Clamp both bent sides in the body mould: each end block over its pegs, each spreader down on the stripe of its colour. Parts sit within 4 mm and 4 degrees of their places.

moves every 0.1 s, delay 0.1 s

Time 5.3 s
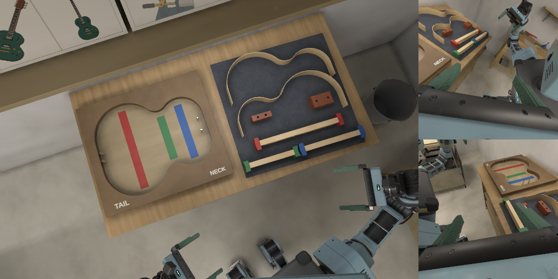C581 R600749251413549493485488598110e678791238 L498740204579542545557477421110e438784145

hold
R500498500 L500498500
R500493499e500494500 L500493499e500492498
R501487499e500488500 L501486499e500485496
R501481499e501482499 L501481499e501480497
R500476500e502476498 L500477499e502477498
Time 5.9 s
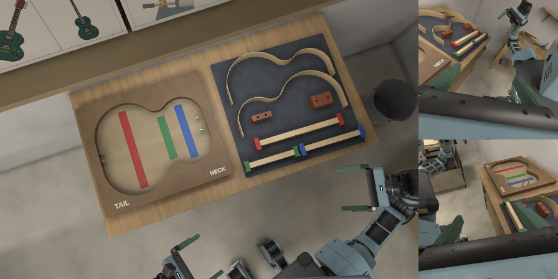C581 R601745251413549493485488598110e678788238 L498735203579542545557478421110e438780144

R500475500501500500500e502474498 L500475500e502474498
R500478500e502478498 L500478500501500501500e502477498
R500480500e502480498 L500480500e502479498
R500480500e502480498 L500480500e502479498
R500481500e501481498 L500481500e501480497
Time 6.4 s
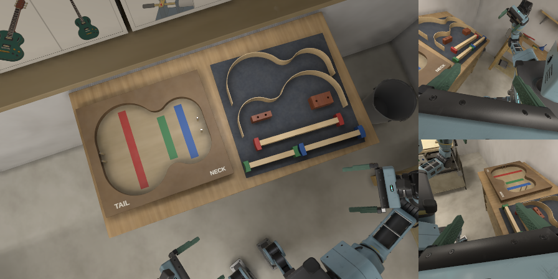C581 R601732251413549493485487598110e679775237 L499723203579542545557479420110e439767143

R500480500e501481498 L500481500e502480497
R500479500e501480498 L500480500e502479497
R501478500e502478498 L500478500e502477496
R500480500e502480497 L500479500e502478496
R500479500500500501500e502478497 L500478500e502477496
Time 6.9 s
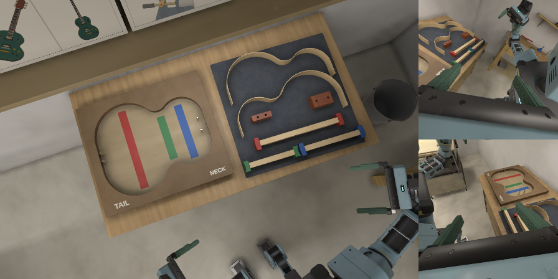C581 R601720251413548493485487598110e680763236 L499711203579542545557479420110e440755141

R500480500e501480498 L500481500e502479496
R500482500e501481498 L500483500e502482496
R500484500e501482498 L500484501e503482496
R499487501e500485498 L499487501e503484494
R499492502499500499500e498490500 L499493502499500499500e502489493
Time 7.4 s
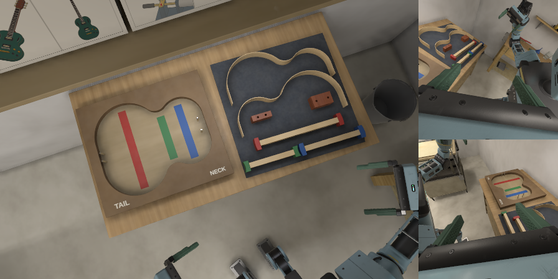C581 R601710251412548493485487598110e680752234 L499701203579542545557479420110e442744139

R499499502 L498499502
hold
R500500500 L500500500
hold
hold
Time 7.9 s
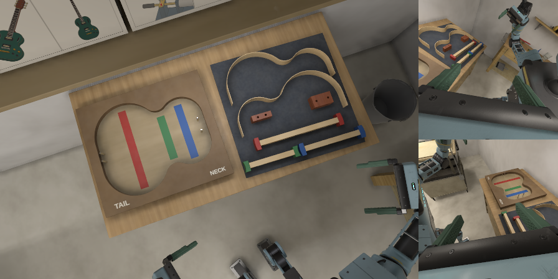C581 R600710251413549492485488598110e680750235 L498701204579542544556477421110e442742138

B501500500
B508499502
B520497506
B533495510
B545494513
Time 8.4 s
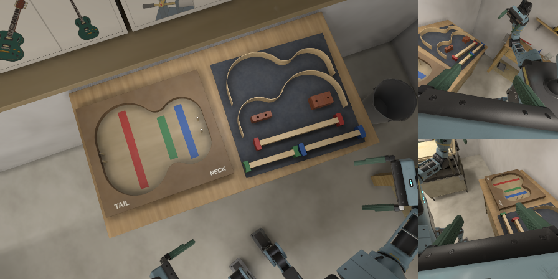C581 R597709255413548492484488598110e677750239 L495700207578542546558478421110e440741140

B553493516
B559492518
B561492518
B560492518
B556492517
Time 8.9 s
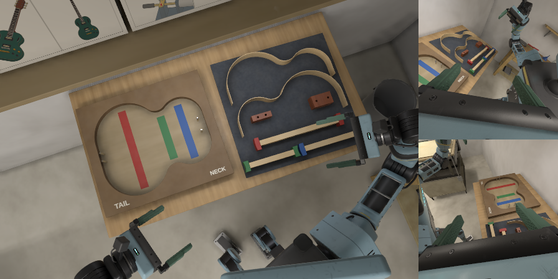C581 R573710284414549486478488597110e656750270 L475701230576542550562477425110e426741157

B550493515
B540495512
B529496509
B516498505
hold
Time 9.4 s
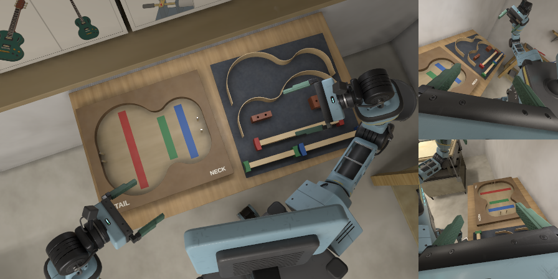C581 R554710305415549481473488595110e635750298 L458701246573542554566477428110e411741172

hold
hold
hold
hold
hold
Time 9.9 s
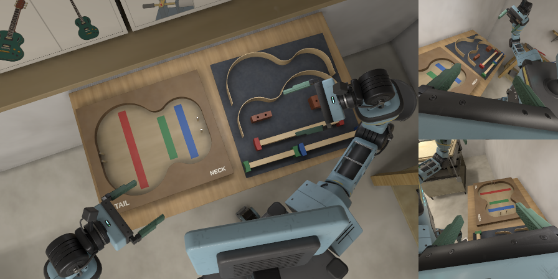C581 R555710304415549482473488595110e636750297 L459701244573542554566478428110e411741172

hold
hold
hold
hold
R499505511500501500460
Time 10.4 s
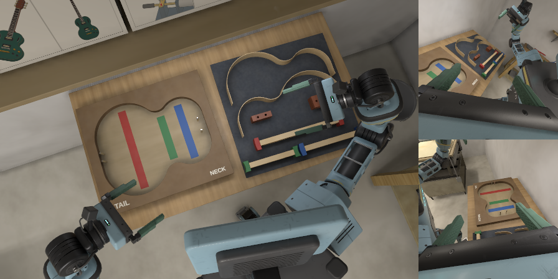C581 R555710304415549482473488595110e635750297 L459701245573542554566478428110e411741172

R499512524500502500460
R498519537499505499460
R497523547499508499460
R496524551499511499460
R497526552499512498468
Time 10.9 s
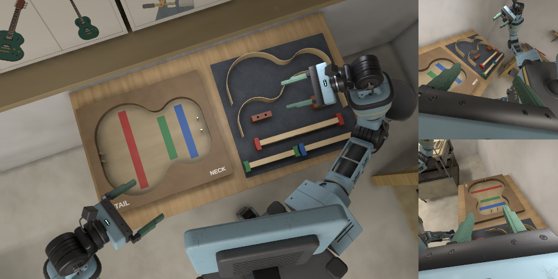C581 R553719322414549489481490598053e634753298 L459701245573542554566478428110e411741172

R498526552499512498500
R499527552499512498500
R499528551499513499500
R500528550498513499500
R501529550498512499500
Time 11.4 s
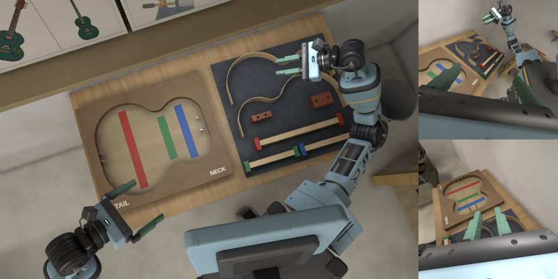C581 R552734350415552507503493600028e634754298 L459700245573542554566478428110e411741172

R502530550499512499500
R503533548499513499500
R505534546499513499500
R507536544498512499500
R509539540498512499500
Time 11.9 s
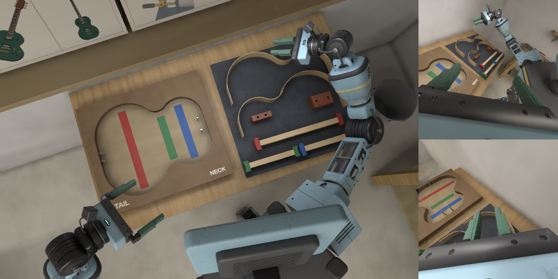C581 R554752375420555523525496597028e631755300 L459700245573542554566478428110e411741172

R514543532498513500500e497515498
R519546523499513500500e506515492
R523548514499512499500e513514487
R524549508498511499500
R521547505498510500500
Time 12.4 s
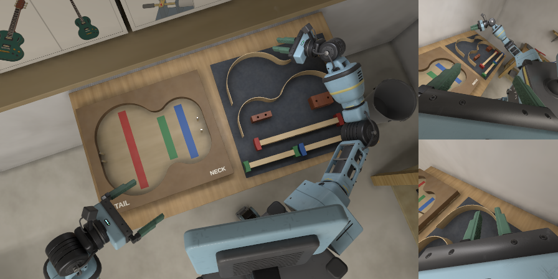C581 R564778388428557538546499589028e630763298 L459701245573542554566477428110e411741172

R517542503499508500500
R511534502499505500500
R505523501
R502511501
hold
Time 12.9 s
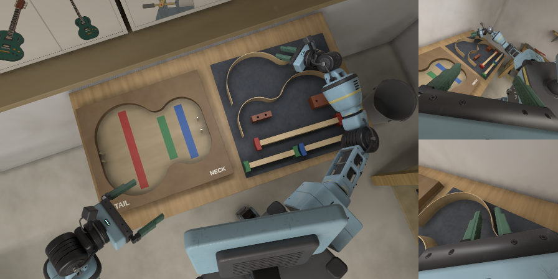C581 R571796389431558544555501584028e634770293 L459700245573542554566478428110e411741172

R500500500
hold
R499501500
R497505501
R495511502
R494518503500501499500
R494522504
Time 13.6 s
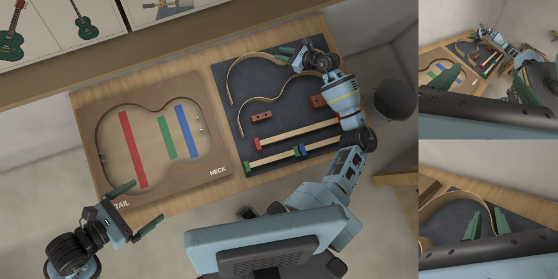C581 R570798390432558544555500584028e632772293 L459700245573542554566478428110e411741172

R496521503
R499518501500500500486
R500513500
R500508500
R500503500
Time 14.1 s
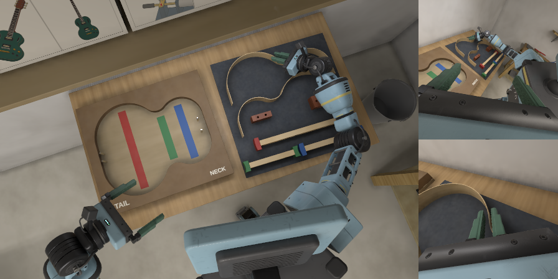C581 R568809391432559545555500583014e629776293 L459700245573542554566478428110e411741172

hold
R500500500500500500486
hold
hold
hold
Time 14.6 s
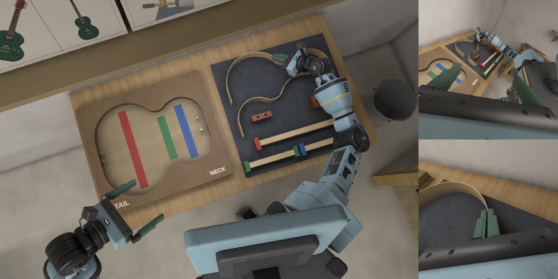C581 R568809391432558545555500583001e629777293 L459700245573542554566478428110e411741172

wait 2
R500489500
R500475499
R498461499
R495455497e506480505
R481459492e503484505
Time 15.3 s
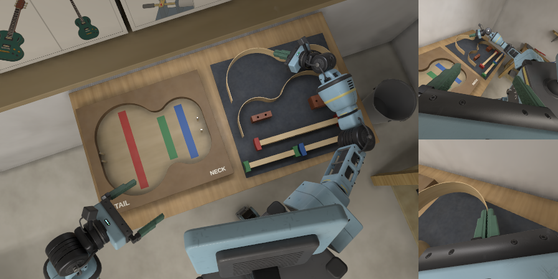C581 R567797391432559545555500583001e631772294 L459700245573542554566478428110e411741172

R466470486500499500500
R457484483
R453492482
R451498480500499500500
R451499480
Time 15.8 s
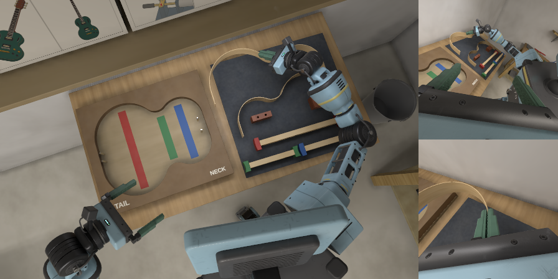C581 R547786383433559544555500584001e630767297 L459701245573542554566477428110e411741172

R451500480
R451501480500499501500
R451500481
R452500481500499500500
R452499481
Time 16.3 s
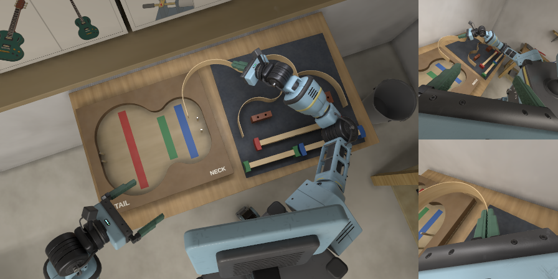C581 R520786372432559544554499584001e618774302 L459700245573542554566478428110e411741172

R451500481500499500500
R451500481
R452500481
R452500481500499500500
R451500481
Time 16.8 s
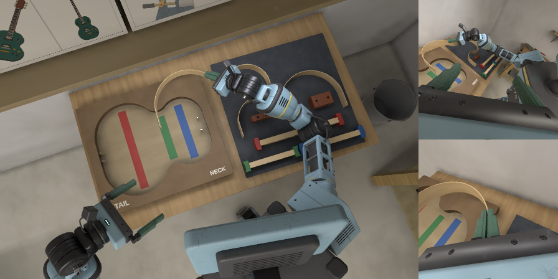C581 R493786361432559543553499585001e597780305 L459700245573542554566478428110e411741172

R451500481
R451500480
R452500481500499500500
R452500481
R452500481
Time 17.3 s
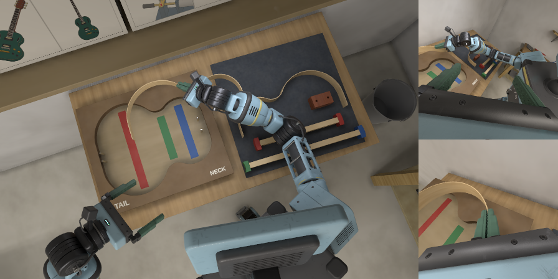C581 R466786350431559542551499586001e574783304 L459700245573542554566478428110e411741172

R451500481
R451499481500499500500
R452500481
R455504482
R460510484
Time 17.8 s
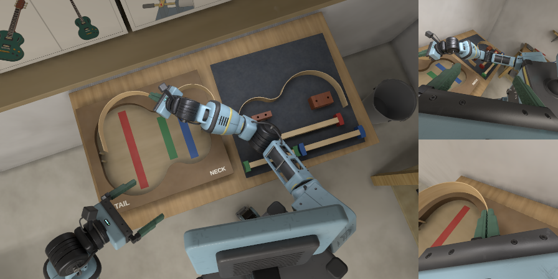C581 R437787339431559541551499586001e546778297 L459700245573542554566478428110e411741172

R473518489e481497491
R487524495e495501496
R497523499
R500515500
R500509500
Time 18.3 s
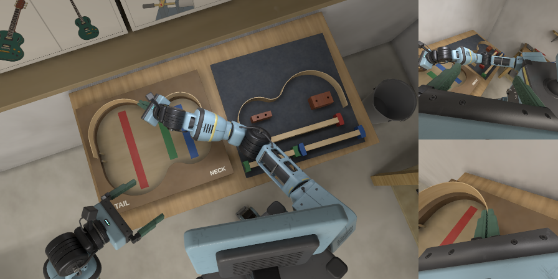C581 R429797336431559542551498586001e541779294 L459700245573542554566478428110e411741172

R500502500
hold
hold
R500501500
R500503500
R501505500
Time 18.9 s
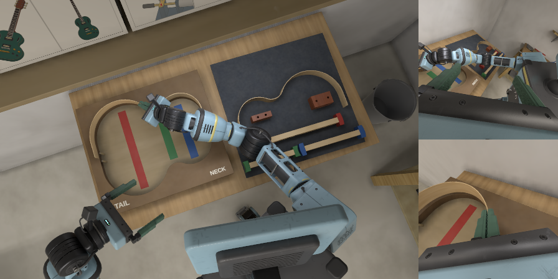C581 R429797336431559542551498586001e541779294 L459700245573542554566478428110e411741172

R501505501
R500505501
R499505500500500499500
R499505499
R500504499
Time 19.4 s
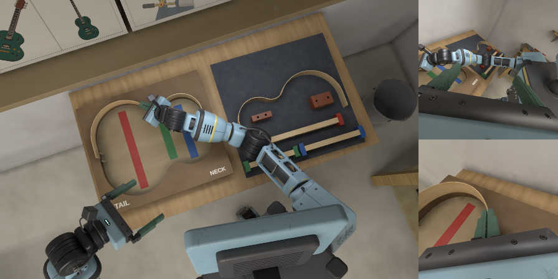C581 R429800336431560542551498586001e541780293 L459700245573542554566478428110e411741172

R500505500
R499505500
R499505500
R500505500
R501505501500500501500
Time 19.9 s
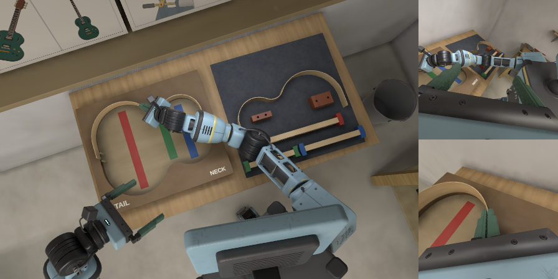C581 R429803336431560542551498586001e540781292 L459700245573542554566478428110e411741172

R501506501
R500505502499500501500
R500505501
R500505501500500501500
R500506501
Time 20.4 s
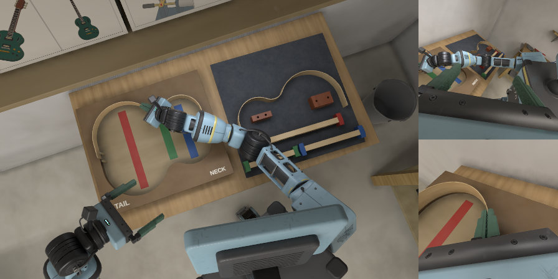C581 R429806336431559541551499586001e541782292 L459700245573542554566478428110e411741172

R500505501
R500505501
R500505502
R500505502
hold
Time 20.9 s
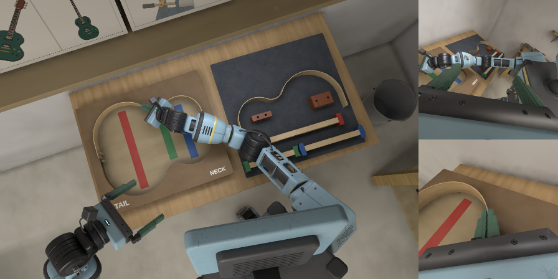C581 R429809336430559541550500586001e541783291 L459700244573542554566478428110e411741172

hold
R500502502500500500513
R500501502
hold
hold
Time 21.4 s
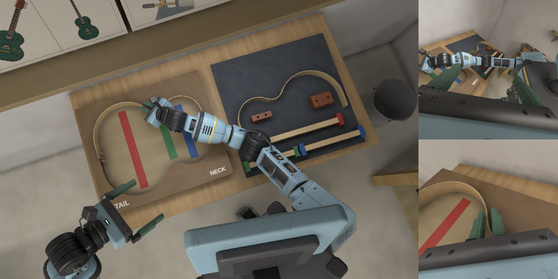C581 R429809337430559541551500586014e541783291 L459701245573542554566477428110e411741172

hold
hold
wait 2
R500487500
R501473500
R509462501500502500500
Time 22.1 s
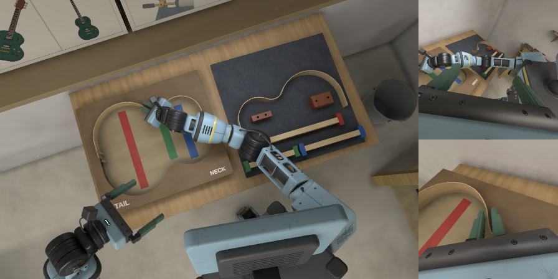C581 R429807337430559541550500586014e541782292 L459701245573542554566477428110e411741172

R521460502500504500514
R537470504500508500500
R550485506500513500500
R556495508500516500500e541507514
R558499508500518500500e543498518
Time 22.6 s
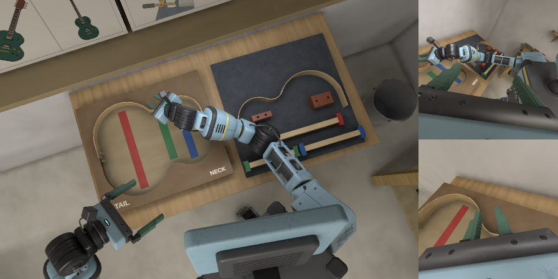C581 R444790339436558550561499579028e551782298 L459701245573542554566477428110e411741172

R559501507499518500500e542496516
R559503507499518500500e541495513
R559502507500518500500e540488513
R559502507500518499500e540483513
R559501507500518499500e538483510
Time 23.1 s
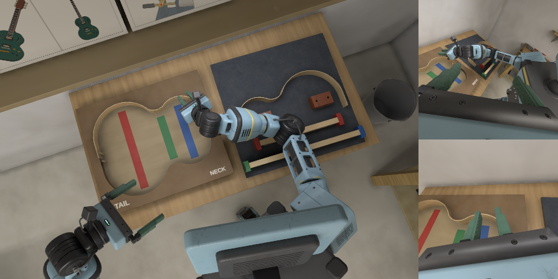C581 R476790343455558568584500555028e575780306 L459700245573542554566478428110e411741172

R559501507499518500500e536485506
R559502507499518500500e535488503
R560502507500518499500e534490501
R560502506500518499500e534486500
R560502506500518499500e534482499
